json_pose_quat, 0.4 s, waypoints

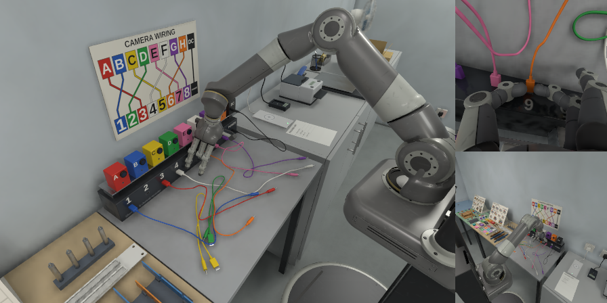R 705 206 895, 22 3 -97, -39 92 -6, 11, tips 0 -20 159, 30 95 176, 0 15 161, -30 96 176. Base. Camera 1 725 1558, 59 -54 -60, -67 -75 1
{"arm": {"position": [0.705, 0.206, 0.895], "rotation": [0.112, -0.201, 0.973, -0.010], "gripper": 0.011, "thumb": [0.000, -0.020, 0.159], "index": [0.030, 0.095, 0.176], "middle": [0.000, 0.015, 0.161], "ring": [-0.030, 0.096, 0.176]}, "base": [0.000, 0.000, 0.000]}

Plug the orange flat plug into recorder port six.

{"arm": {"position": [0.708, 0.207, 0.896], "rotation": [0.111, -0.185, 0.976, -0.002], "gripper": 0.019, "thumb": [0.000, -0.024, 0.159], "index": [0.030, 0.096, 0.176], "middle": [0.000, 0.019, 0.160], "ring": [-0.030, 0.095, 0.177]}}
